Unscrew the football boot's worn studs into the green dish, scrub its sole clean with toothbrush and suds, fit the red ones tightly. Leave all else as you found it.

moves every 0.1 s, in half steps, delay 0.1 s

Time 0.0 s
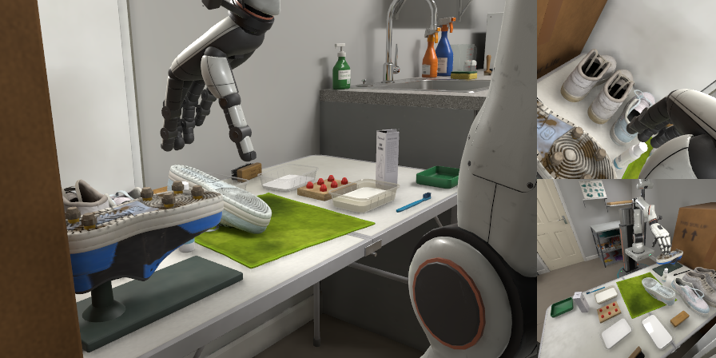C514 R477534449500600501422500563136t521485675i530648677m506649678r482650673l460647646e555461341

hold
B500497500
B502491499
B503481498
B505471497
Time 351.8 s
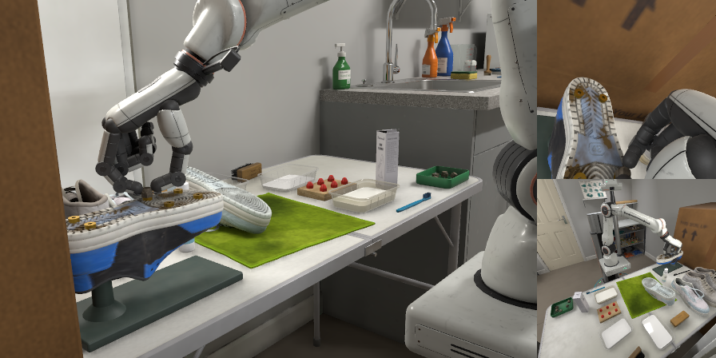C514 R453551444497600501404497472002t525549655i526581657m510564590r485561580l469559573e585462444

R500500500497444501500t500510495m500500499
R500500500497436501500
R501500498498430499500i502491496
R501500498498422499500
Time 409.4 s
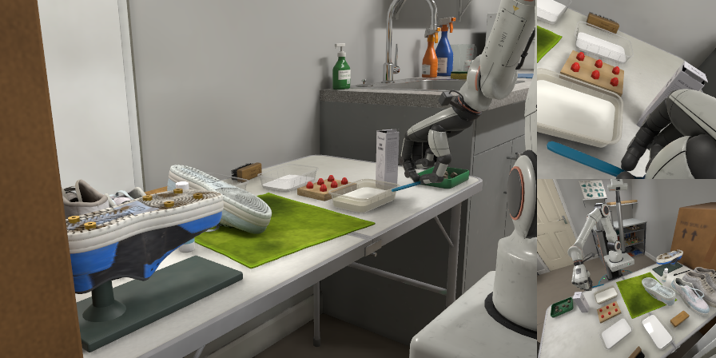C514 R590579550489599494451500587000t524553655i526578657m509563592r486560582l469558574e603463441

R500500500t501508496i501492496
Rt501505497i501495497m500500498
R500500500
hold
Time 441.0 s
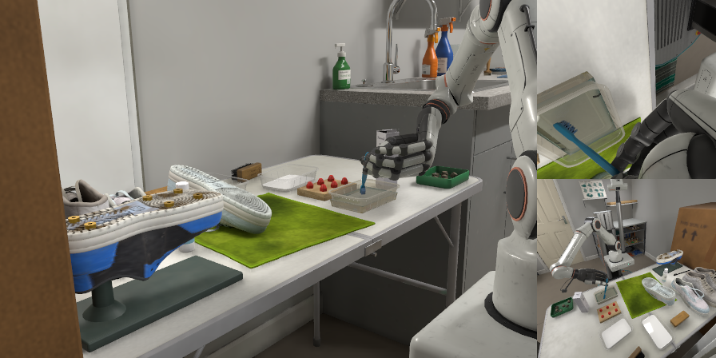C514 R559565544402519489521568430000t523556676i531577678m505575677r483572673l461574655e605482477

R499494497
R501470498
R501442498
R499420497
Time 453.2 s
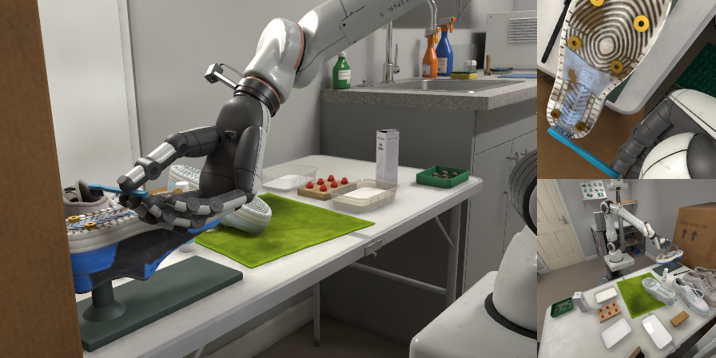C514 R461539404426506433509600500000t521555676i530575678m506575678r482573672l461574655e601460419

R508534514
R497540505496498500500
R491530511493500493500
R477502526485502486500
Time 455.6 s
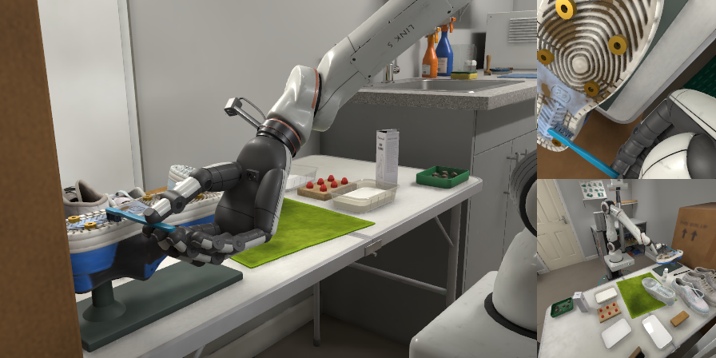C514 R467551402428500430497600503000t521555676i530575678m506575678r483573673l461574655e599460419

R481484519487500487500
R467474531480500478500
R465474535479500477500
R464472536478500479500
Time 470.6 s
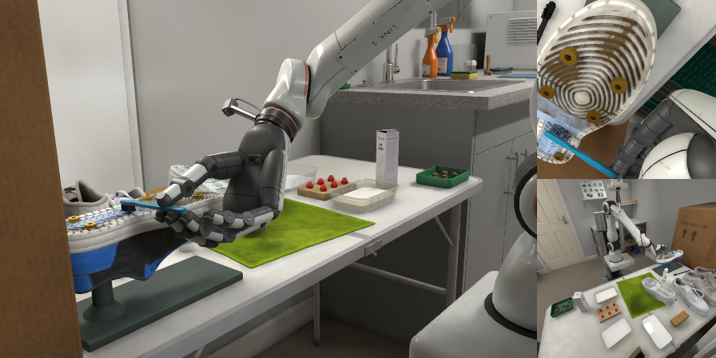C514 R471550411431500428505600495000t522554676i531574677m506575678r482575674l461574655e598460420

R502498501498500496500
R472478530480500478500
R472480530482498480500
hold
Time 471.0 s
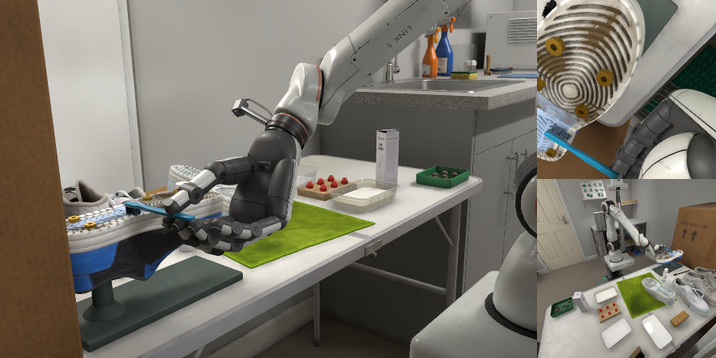C514 R469548412430500428508599492000t522554676i531573677m506575678r482574673l461574655e595460421

R499498502498500496500
hold
hold
R502456501
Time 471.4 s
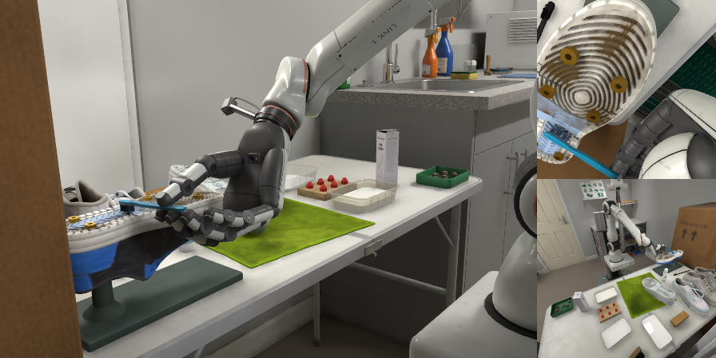C514 R469548412431501428510599492000t522554676i531573677m506575678r482575673l461574655e594460422

R504418505r503488494
R521432523496502495500i497472486
R536474536494502494500r501493497
R528518527m500495498r500496498
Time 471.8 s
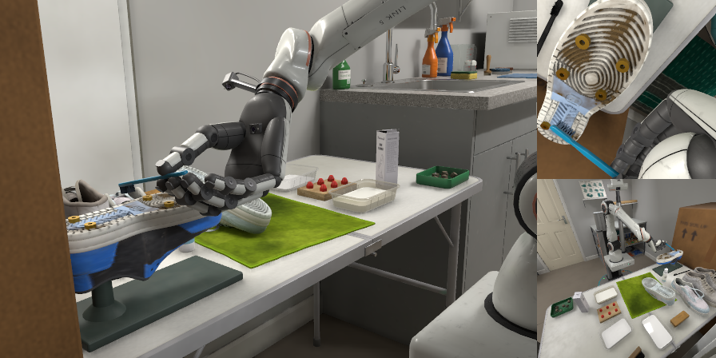C514 R471537414430501429512599490000t523555676i530575678m506574677r484570671l461574655e600460419

R508546510
R496550507495498497500t504543479r501495497
R490530513491500492500
R473498528483500482500
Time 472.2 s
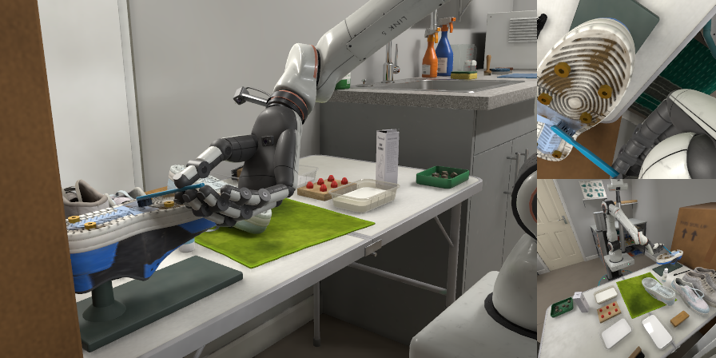C514 R473545418430500428514598487000t522555676i529574678m506575678r483574672l461574655e595460422

R466480536479500477500i499474487m500493496
R490496513494500491500
R523518481512500512500
R542530462521500523500
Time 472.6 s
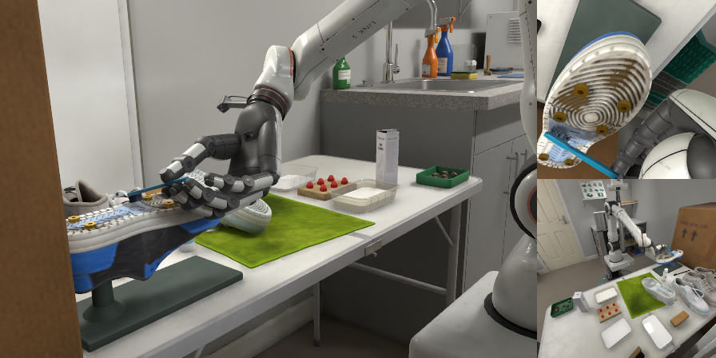C514 R469543422430501428523595479000t521554676i529574677m506575678r483575673l461574655e588461426

R545532462523502524500
R543532465523502524500
R537526471521500520500
R510504495504500500500
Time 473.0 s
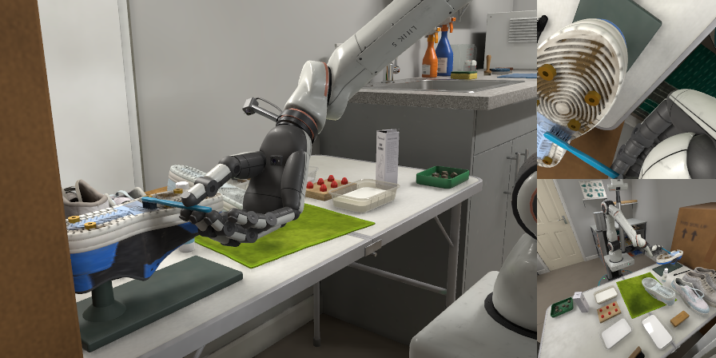C514 R477550415430500429504600496000t521555676i530574677m506576678r483575673l461574655e601460418

R480480521485500482500
R465470535476500474500
R461470537475500473500
R460468539475500473500
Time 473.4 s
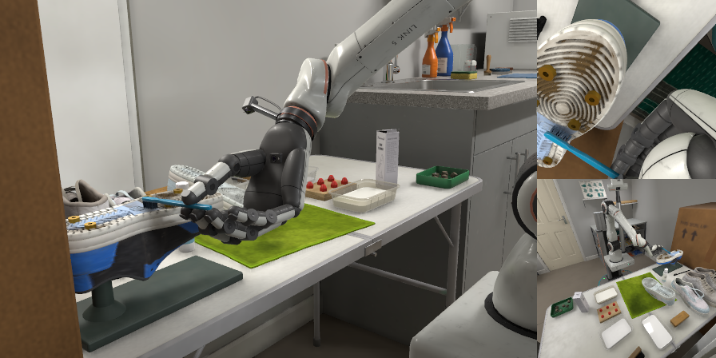C514 R474547418430501429513599488000t521554676i530574677m506575678r483575673l461574655e595460422

R464472536477500476500
R492496509494498494500
R525520478512498515500
R542530462520500524500
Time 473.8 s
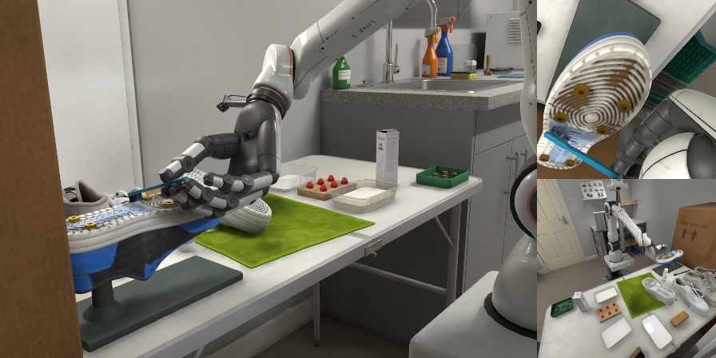C514 R470544422431501428521596481000t521554676i530574677m506576678r483576673l461574655e591461424

R545532462523502524500
R543532465523502524500
R537526471521500520500
R509506496504500500500
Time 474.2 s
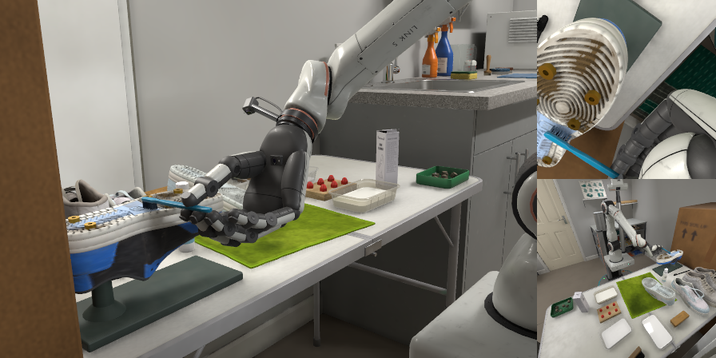C514 R477550414430500428504600496000t521555676i530574677m506575678r483575673l461574655e601460418

R480482521485500482500
R465470535476500474500
R461468537473500472500
R460468539473500472500t507543479
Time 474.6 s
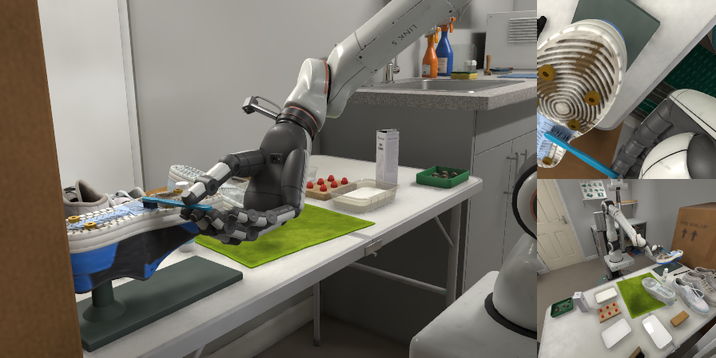C514 R474547418430501429513599489000t521554676i530574677m506575678r483575673l461574655e595460422

R464474536477500476500
R492496509494500494500
R525520478512500515500
R542530462520500524500
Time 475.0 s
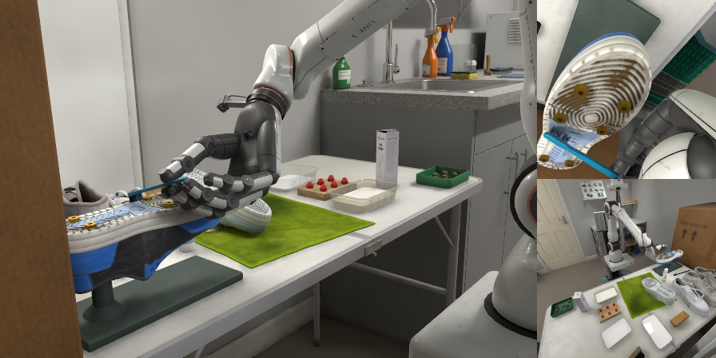C514 R469543423430501429523595479000t521554676i530574677m506575678r483575673l461574655e589461425

R545532462523500524500
R542532467524500522500
R534526472519500519500
R499496502498500496500
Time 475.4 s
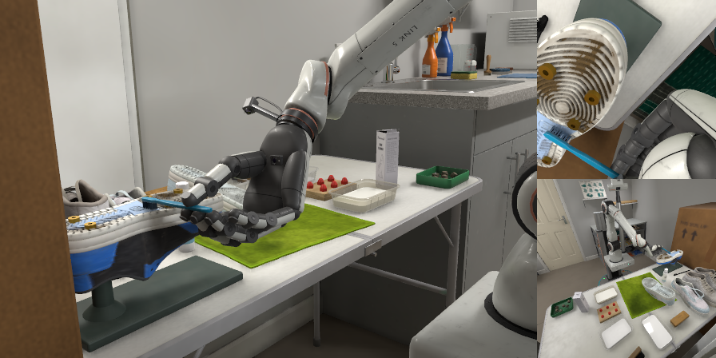C514 R477550414430500428504600497000t522554676i530574677m506575678r483575673l461574655e601460418

R469472530478500475500
R471476532480500476500
hold
hold
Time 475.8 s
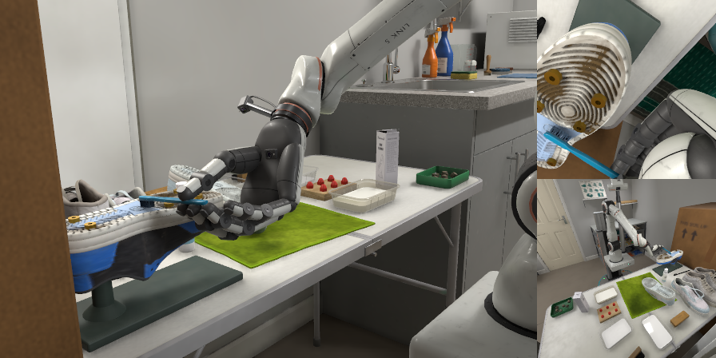C514 R475547417430501429512599490000t522554676i530574677m506575678r483575673l461574655e597460420

hold
R500470500
R502438501
R505416503
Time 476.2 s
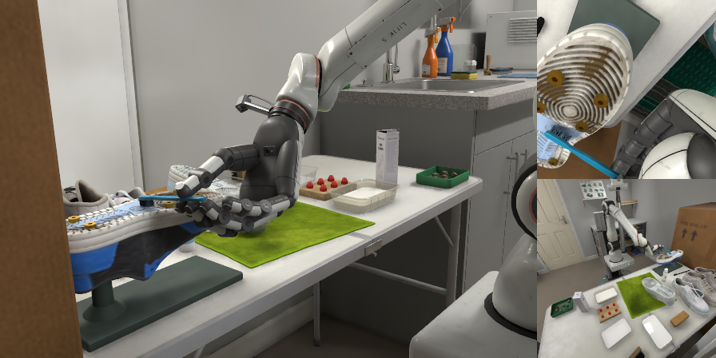C514 R474545418430501429512599489000t522555676i530575678m506575677r483574672l461574655e598460420

R513412510498502496500
R535422531495506492500i498471486r500495497
R562436555494510491500
R584458570490514489500
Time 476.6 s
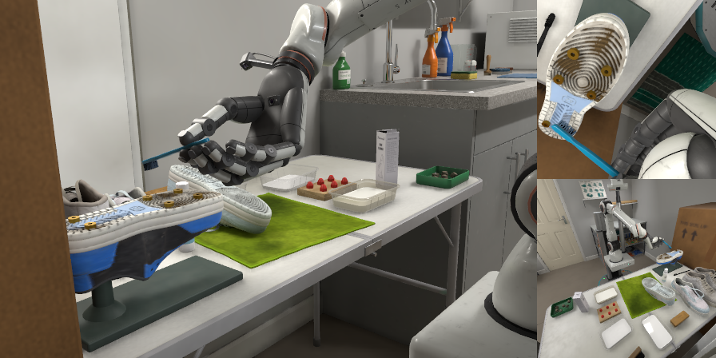C514 R480526422427503432516598486000t523555676i529576678m506574677r483571671l461574655e609461412

R591474577490516486500
R594482579490516486500
R593484581488516485500
R594486584487516487500
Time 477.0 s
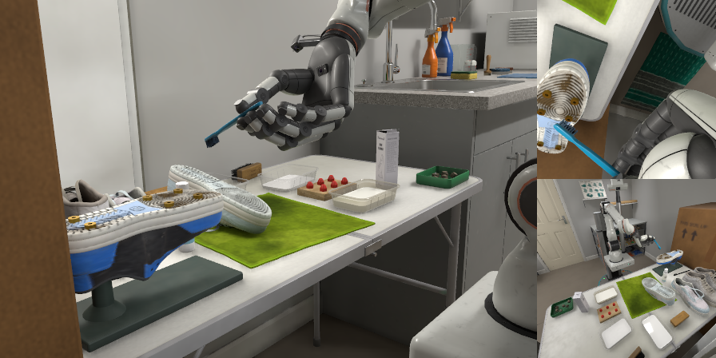C514 R497521437420506440523595478000t523556676i528576678m506574677r483571671l461574655e613462405

R590490586487514487500
R588496590487516487500
R583502594487516487500
R578510595484516488500t504542479r501497499
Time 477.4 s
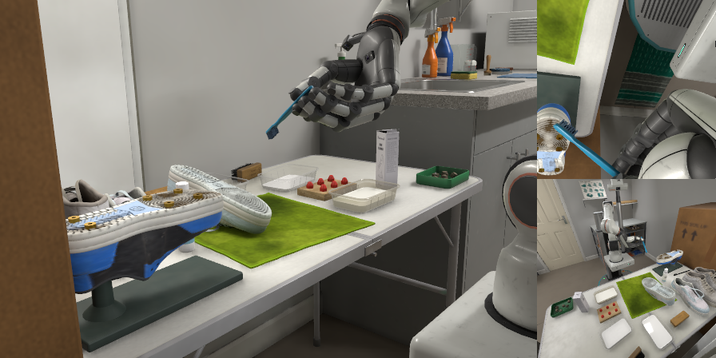C514 R517519456414509450529590466000t523556676i528576678m506574677r483571671l461574655e607462403

R574516602484516488500
R567522605486516489500
R563530607485518491500
R556538607482518491500
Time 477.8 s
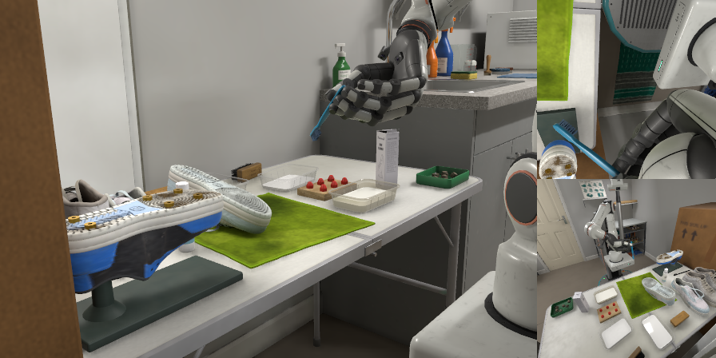C514 R533522478409513460532582453000t522556676i528576678m506574677r483571671l461574655e600460416

R552542607482516491500
R544546607484516492500
R542550608485518493500
R540552607485518493500
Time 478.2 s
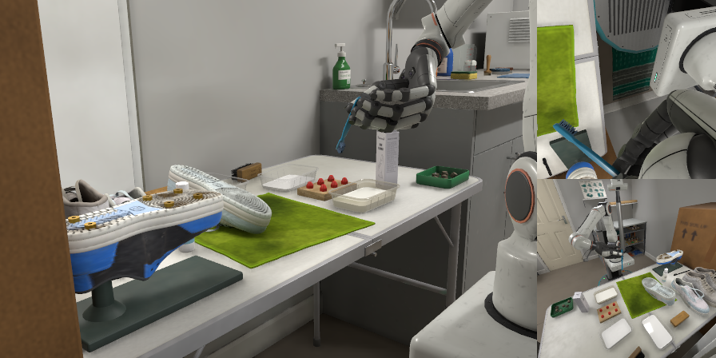C514 R545531501406514469531573439000t522556676i528576678m506574677r483571671l461574655e599463440

R539554609484518492500
R539554609483518494500
R538552606483518497500
R536548598486516496500
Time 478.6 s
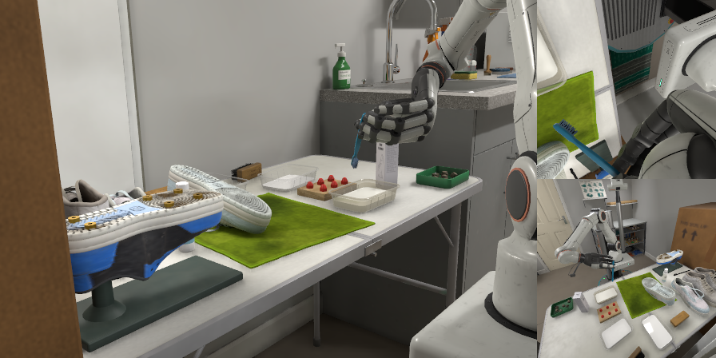C514 R553542525404515478527563427000t522556676i528576678m506574677r483571671l461574655e601472463

R530540582489514498500
R517524548494512499500
R508508514
hold
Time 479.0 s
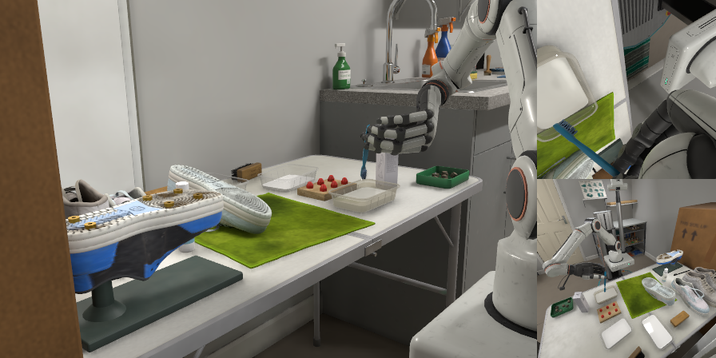C514 R559551542402516484522555420000t522556676i528576678m506574677r483571671l461574655e605484479

hold
Rt503542479i499470485r500497499
hold
R499498497
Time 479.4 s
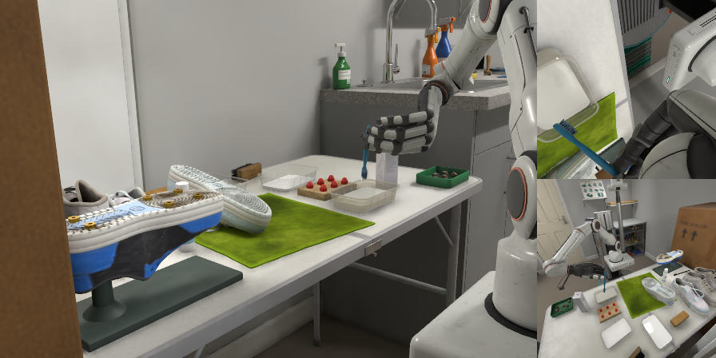C514 R559551543402516486520556419000t522556676i529576678m506574677r483572671l461574655e605483479

hold
R499498497
hold
hold
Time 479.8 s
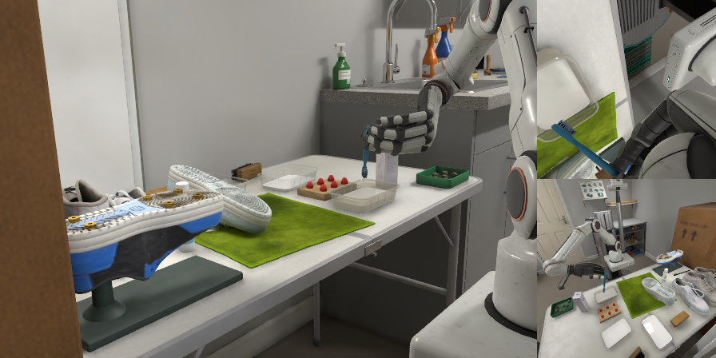C514 R559551543402516486520556419000t522556676i530576678m506575677r483572672l461574655e605483478

R500520496514498499500
R500542496526500500500
R498556496524502499500
R499558497518502497500
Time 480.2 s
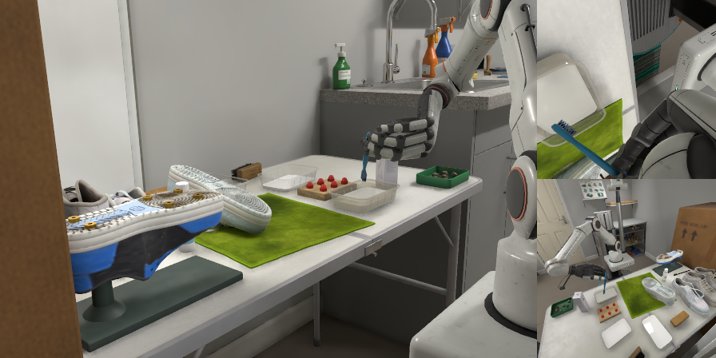C514 R559555542402517487521563425000t522556676i530576678m506575677r483572672l461574655e605481477

R501544498
R502526497
R501510498
hold
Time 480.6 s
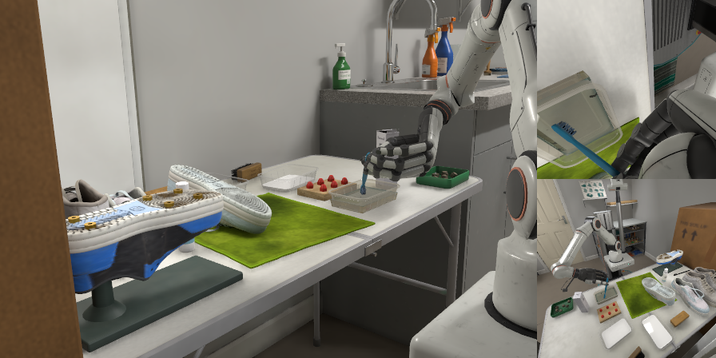C514 R559566542402518489521569430000t522556676i530576678m506575677r483572672l461574655e605481477

hold
R499494497
R499470497
R499442497
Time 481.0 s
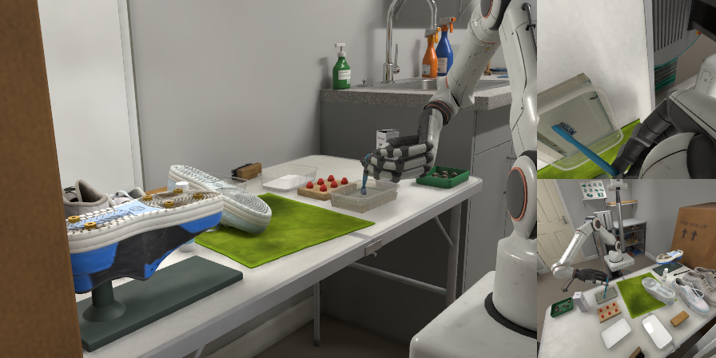C514 R559566542402519489521569430000t522556676i530576678m506575677r483572672l461574655e605481476

R499422497
R497416493500498500500t502542480i498469485
R486414477503494502500
R471418459506490501500
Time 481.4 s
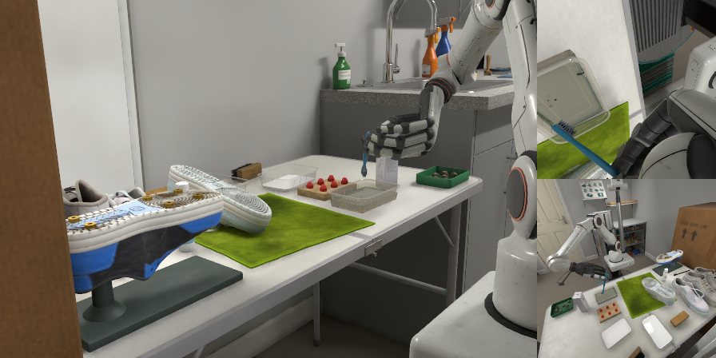C514 R559551542403520489521568430000t522556676i529576678m506575677r483572672l461574655e604477471

R454442434510484504500
R440464414511480505500
R434478401511478505500
R434482401513478506500
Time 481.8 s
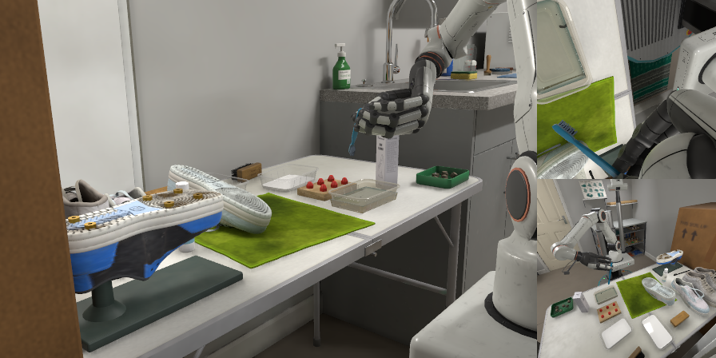C514 R548537526404519480528574439000t522556676i528576678m506575677r483572672l461574655e599467454

R433484400513476506500
R434484401513476506500
R434484398513476506500
R434486401513476506500
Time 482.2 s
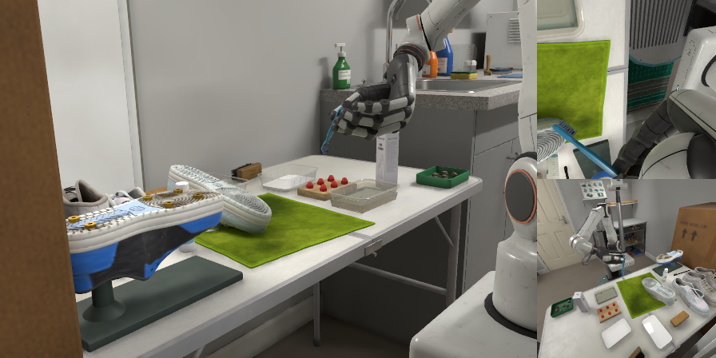C514 R535534506407518468533580450000t522556676i528576678m506575677r483572672l461574655e597463441

R434486401512476507500
R433484400511476509500
R433484400511476509500
R433484400509476508500
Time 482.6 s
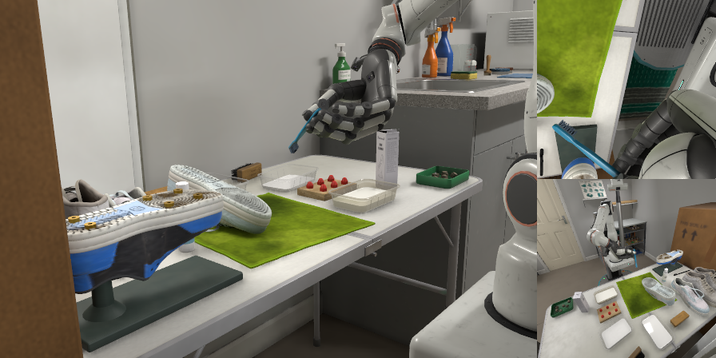C514 R519530481414516452535587466000t522556676i528576678m506575677r483572672l461574655e597460424

R433484400509478508500
R433484400510478511500
R433486400509476512500
R432484401509476512500
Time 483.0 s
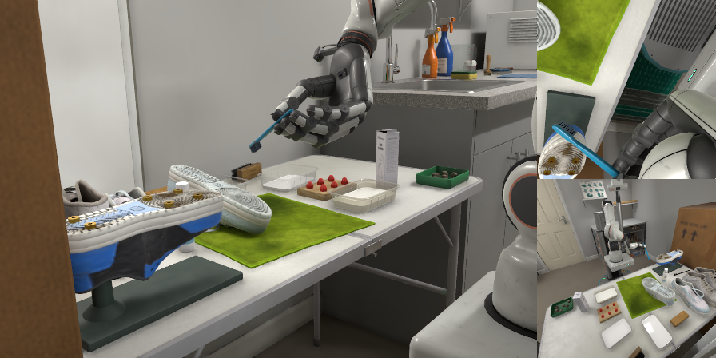C514 R504527459422515440534592479000t522556676i528576678m506575677r483572672l461574655e601460417

R433484402509478512500
R433486402507478511500
R436492406507478511500
R440502414504480512500
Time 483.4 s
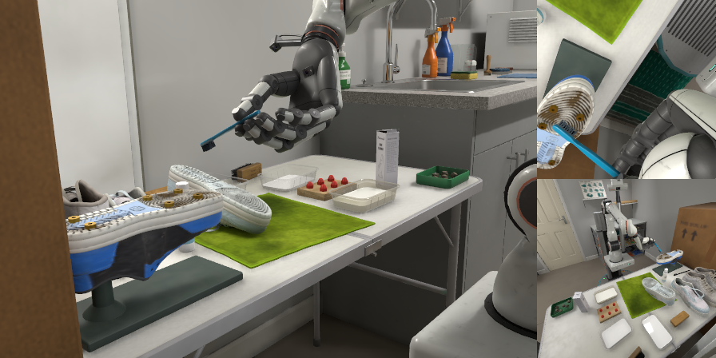C514 R490524437432513428529595490000t522556676i528576678m506575677r483572672l461574655e602460417

R460524443502488508500
R482544475502496504500
R497548493
R500542500499500502500
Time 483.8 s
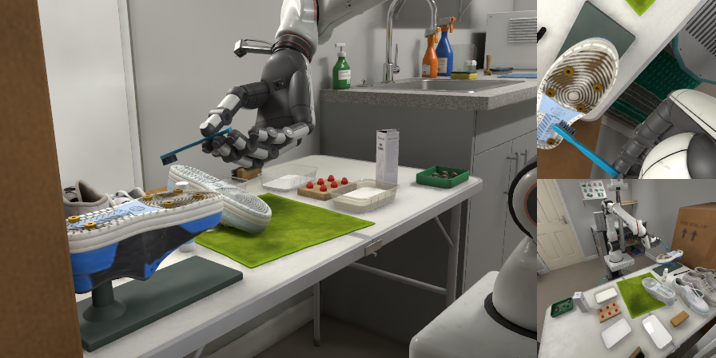C514 R482529427438511423524597495000t522556676i528576678m506575677r483572672l461574655e600460419

R502524501
R502508501
Rt502541480i499469484r501497499
hold
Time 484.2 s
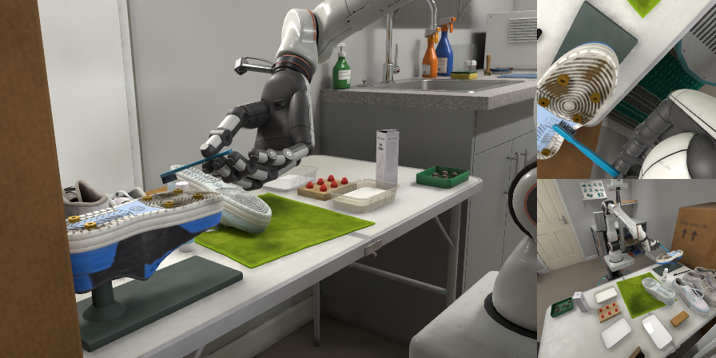C514 R482535426438510422524597494000t522556676i528576678m506575677r483572672l461574655e598460420

R502498501
hold
hold
R502500504
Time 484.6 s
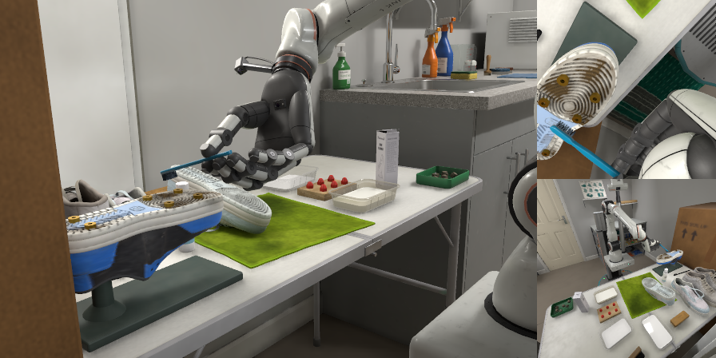C514 R482535427438511422524597494000t522555676i530576678m506575677r483573673l461574655e598460420

hold
R502498501
hold
hold
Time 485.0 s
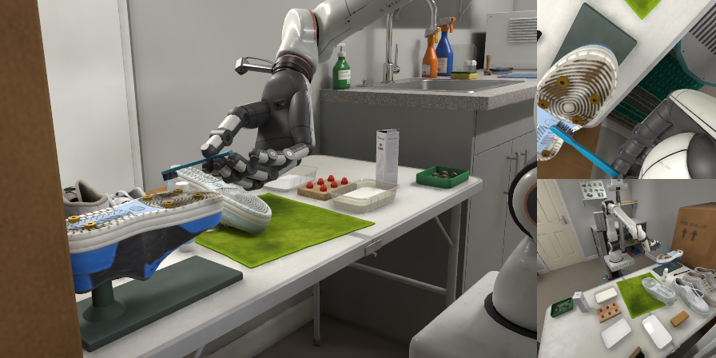C514 R482535427438511422524597494000t522555676i530576678m506575677r483573673l461574655e598460420

R501526491503512502500
R497550482504520505500
R495548490500516500500
R486528510494506491500
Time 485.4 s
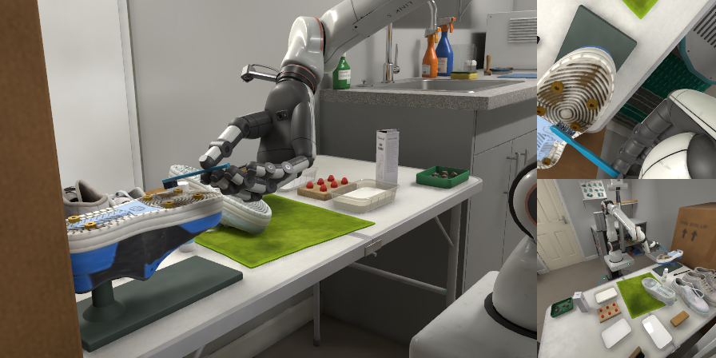C514 R481541425431510428521598494000t522555676i530576678m506575677r483573673l461574655e601460418

R467496534480502478500
R456474545471500470500
R481488519488500488500
R518514483510500511500r501492497
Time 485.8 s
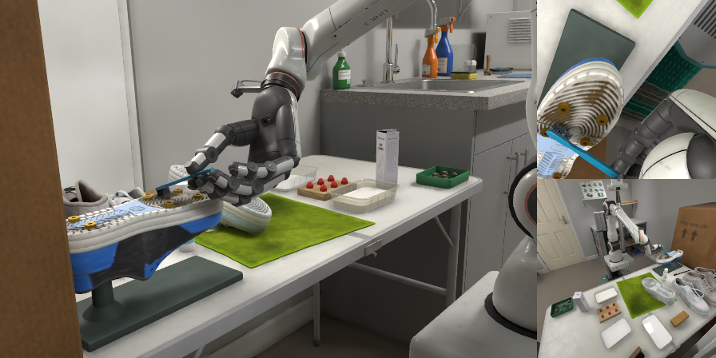C514 R475540431431511428534592481000t521555676i530575678m506576678r483576674l461574655e590461426

R540526461521500523500
R545530462523500524500
R541528464524500522500
R540530466524500522500
